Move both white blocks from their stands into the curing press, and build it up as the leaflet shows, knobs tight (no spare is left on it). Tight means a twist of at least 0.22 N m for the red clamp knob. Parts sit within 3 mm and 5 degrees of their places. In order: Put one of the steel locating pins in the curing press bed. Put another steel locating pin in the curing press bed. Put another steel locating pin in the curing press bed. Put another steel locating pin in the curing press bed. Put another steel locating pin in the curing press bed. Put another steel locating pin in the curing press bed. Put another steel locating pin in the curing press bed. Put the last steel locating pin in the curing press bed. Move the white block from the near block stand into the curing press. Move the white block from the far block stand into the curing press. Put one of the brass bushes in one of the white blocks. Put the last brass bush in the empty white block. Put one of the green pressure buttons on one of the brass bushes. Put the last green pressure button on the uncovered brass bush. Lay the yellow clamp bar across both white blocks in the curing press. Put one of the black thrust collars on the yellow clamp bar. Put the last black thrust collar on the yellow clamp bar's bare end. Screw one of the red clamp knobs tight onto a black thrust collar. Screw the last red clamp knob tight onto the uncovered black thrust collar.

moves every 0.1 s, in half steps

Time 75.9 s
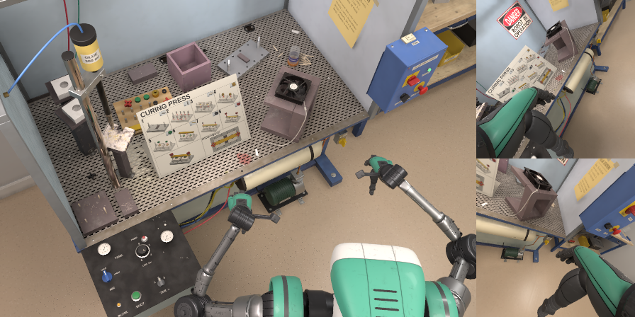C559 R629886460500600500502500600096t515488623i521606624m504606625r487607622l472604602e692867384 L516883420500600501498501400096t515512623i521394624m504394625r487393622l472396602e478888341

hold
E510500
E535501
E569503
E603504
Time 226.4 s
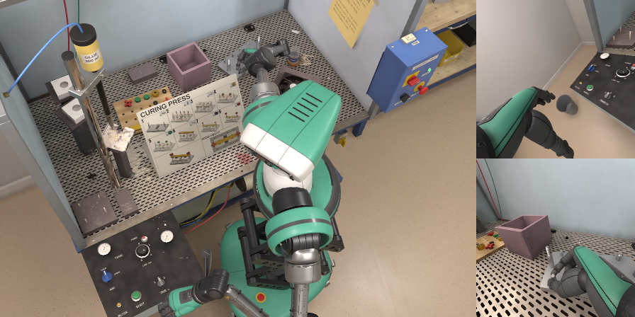C559 R514928620445570454432495573000t516536625i516556625m507544567r490541560l478540554e531853562 L470876342499600500598501518096t515512623i521394624m504394625r487393622l472396602e557880320

R501504502502500499500t499507497i501493497m500500498r500501498
R500506500503500497500t499508498i501492497m500500497r500501498l500501498
R500506500503500497500t501505499r500501498
R500506500505500496500r500501498l501501498
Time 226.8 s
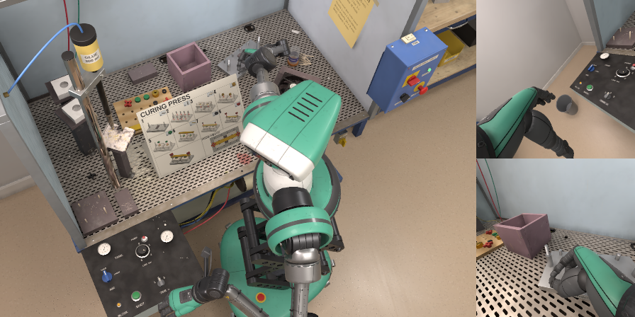C559 R515929620446571455432494573000t515540623i517552624m507544565r490543558l478541552e531853562 L470876342499600500598501518096t515512623i521394624m504394625r487393622l472396602e557880320

R499506498t500500501i500501502m499499510r500497509l501498507
Rt500501501i500500502r500497509
R500500500t500502501i500498501
Rt500501500i500498499
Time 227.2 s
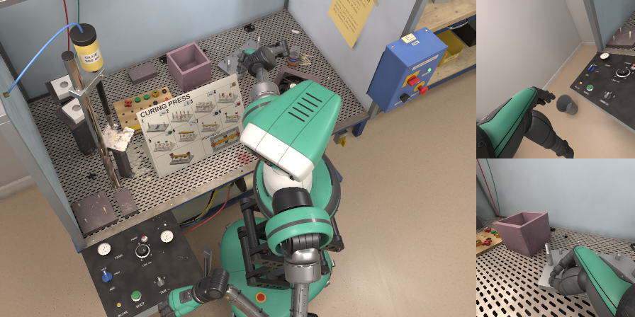C559 R514930620447573457432494573000t515540624i517553626m506543573r490540565l479539558e531853562 L470876342499600500598501518096t515512623i521394624m504394625r487393622l472396602e557880320

R500486500t500499500i500500499l500500501
R502468499t500495500i499505500
R503464500508500494500t500492500i499509500
R503472500519498482500t500492500i499509500
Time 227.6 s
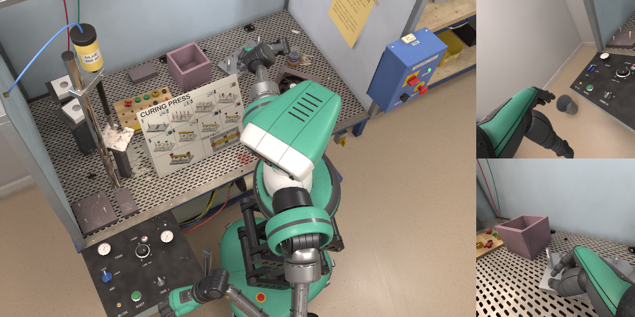C559 R515926620448574458432494573000t515536625i516557625m506544574r490540566l479539560e529847563 L470876342499600500598501518096t515512623i521394624m504394625r487393622l472396602e557880320

R503480497525498474500
R502482496527496473500
R503484495529496472500
R503486497529496472500
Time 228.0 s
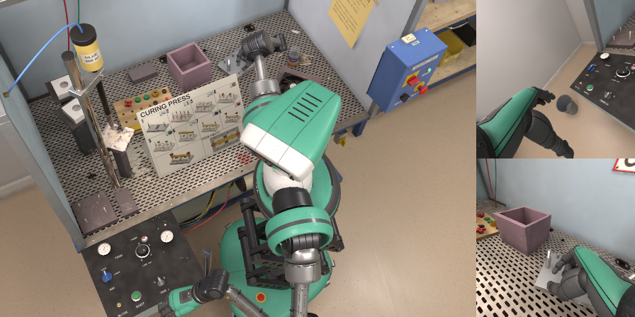C559 R516923620463589473430493571007t515531625i516562625m506544574r490540566l479539560e526829562 L470876342499600500598501518096t515512623i521394624m504394625r487393622l472396602e557880320

R505486496527498470500
R503486497527498470500
R502486496529496472500
R502488496529496472500
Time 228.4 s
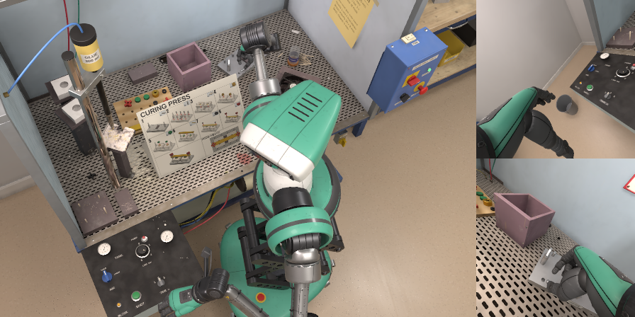C559 R517921620482598491427493568007t515531625i516562625m506544574r490540566l479539560e524815558 L470876342499600500598501518096t515512623i521394624m504394625r487393622l472396602e557879320

R505488496529498472500
R503488497527498473500
R503492497521498481500
R502496499
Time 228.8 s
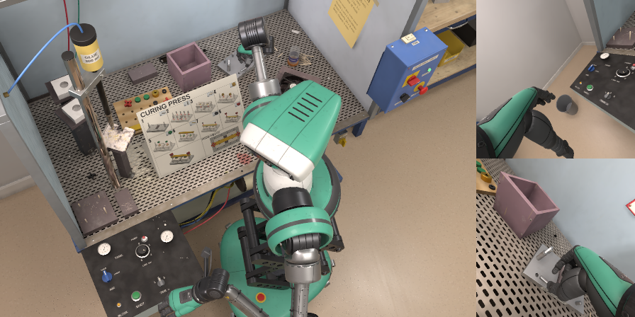C559 R519919620500600509425494566007t515531625i516562625m506544574r490540566l479539560e522807554 L470876342499600500598501518096t515512623i521394624m504394625r487393622l472396602e557879320

hold
hold
R499520508508506491500
R497540515517512483500
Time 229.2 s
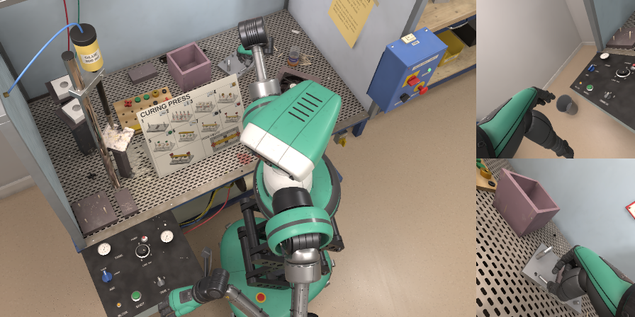C559 R519920621503599512426494567007t515531625i516562625m506544574r490540566l479539560e521807554 L470876342499600500598501518096t515512623i521394624m504394625r487393622l472396602e557880320

R495552517522514480500
R497550515521512481500
R499540508514508486500
R500528503508504491500
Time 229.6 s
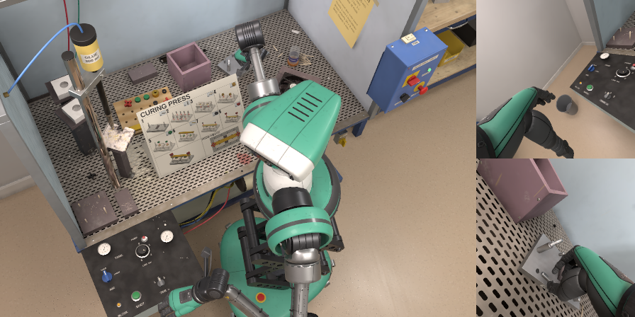C559 R519929624516596523430494572007t515531625i516562625m506544574r490540566l479539560e519812556 L470876342499600500598501518096t515512623i521394624m504394625r487393622l472396602e557880320

R500518500
R500510500
hold
hold
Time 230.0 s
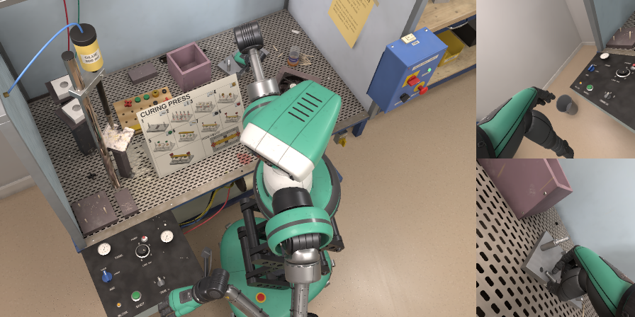C559 R519932624518595525431495572007t515531625i516562625m506544574r490540566l479539560e518814556 L470876342499600500598501518096t515512623i521394624m504394625r487393622l472396602e557880320

hold
Rt500506500i500496500
hold
Rt500506500i500495500
Rt500504499i500497499
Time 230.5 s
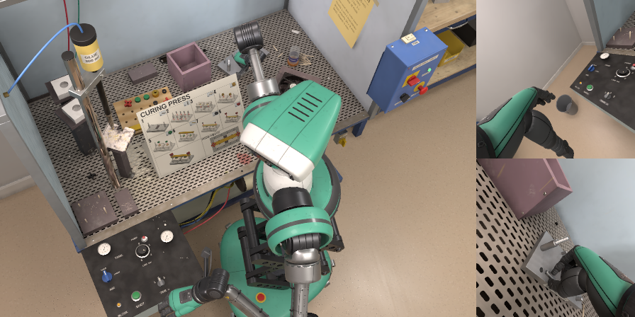C559 R519932624518595525431495572000t515536625i516559626m506544574r490540566l479539560e518814556 L470876342499600500598501518096t515512623i521394624m504394625r487393622l472396602e557880320

Rt501505499i501495499m500500497r500501498l500500498
Rr500500497
Rm500500497r500500497l501500497
R499500496t500505498m500500497r500500497
